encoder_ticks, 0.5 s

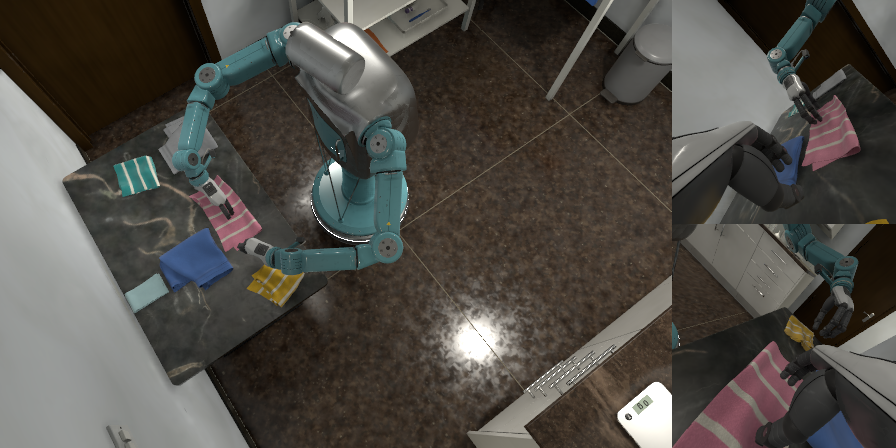R joints 92 19 -92 64 115 -58 -59, 580 -35 810, 0 0 -100, -5 100 0, 70, tips 15 5 125, 21 89 126, 4 89 125. L joints 63 52 -53 92 100 -47 -41, 586 191 853, 17 -29 -94, -47 82 -34, 31, tips 15 -24 125, 21 -69 126, 4 -70 125. Torso joints 208. Base. Camera 637 798 2409, -19 -31 -93, -81 58 -3
3097,2268,1005,2774,3359,1384,1375,70,15,5,125,21,89,126,4,89,125,2765,2640,1450,3100,3187,1516,1584,31,15,-24,125,21,-69,126,4,-70,125,208,0,0,2048

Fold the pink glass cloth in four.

3053,2248,1006,2735,3340,1403,1344,70,15,5,125,21,89,126,4,89,126,2765,2640,1450,3100,3187,1517,1584,30,15,-24,125,21,-69,126,4,-70,125,208,0,0,2048
